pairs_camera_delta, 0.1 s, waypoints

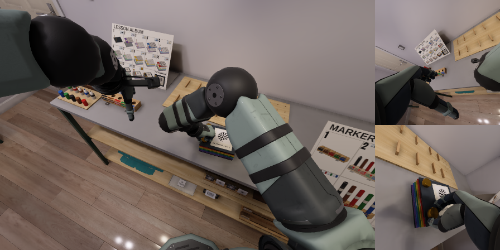R 72 64 710, 0 64 77, 93 -28 22, 17, tips 9 24 104, 20 55 105, 6 53 104, -9 35 47. L -148 -57 441, 0 63 77, 21 76 -62, 81, tips 13 10 103, 18 -89 104, 3 -89 105, -11 -90 102. Base. Camera 1457, 0 -63 -77

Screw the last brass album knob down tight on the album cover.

R: position x=-1 y=+2 z=+2 rotation rx=-0.3 ry=-0.2 rz=+0.0 grip=-14 thumb thumb_x=+9 thumb_y=+21 thumb_z=-7 index index_x=-2 index_y=-10 index_z=-3 middle middle_x=+0 middle_y=-8 middle_z=-3 ring ring_x=+0 ring_y=+0 ring_z=+0 | L: position x=+0 y=+0 z=+0 | base forward=+0 left=+0 turn_left=+0.0
